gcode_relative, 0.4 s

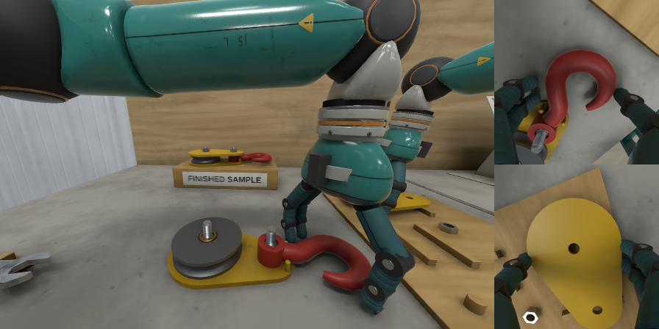R 557 -251 19, 6 18 -98, 95 -30 0, 102, tips 0 -61 146, 12 57 147, -12 58 147. L 380 -80 13, 0 2 -100, -87 -50 -2, 88, tips 0 53 145, 12 -52 146, -12 -52 147. Base. Head 4 14. Camera 201 6 175, 97 7 -24, 7 -100 0

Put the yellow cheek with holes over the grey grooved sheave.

T1 G91 G1 X15.9 Y-0.8 Z-0.1 A0.0 B0.0 C0.0 S87.1
T1 M100 (thumb) 0.0 -6.5 -0.2
T1 M100 (index) 0.0 4.2 -0.2
T1 M100 (middle) 0.0 5.8 -0.7
T2 G91 G1 X-1.5 Y9.6 Z37.4 A0.0 B0.0 C5.3 S78.5
T2 M100 (thumb) 0.0 -8.1 -0.1
T2 M100 (index) 0.0 8.7 -0.7
T2 M100 (middle) 0.0 7.9 0.2
